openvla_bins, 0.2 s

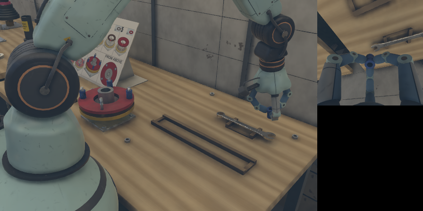R 315 22 833, 20 80 56, 8 -58 81, 17, tips 0 -17 132, 14 8 132, -13 7 131. Base. Camera 544, 0 -88 -48

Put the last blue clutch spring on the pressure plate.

87 103 124 135 134 115 3 128 129 128 127 127 128 129 127 128 128 128 128
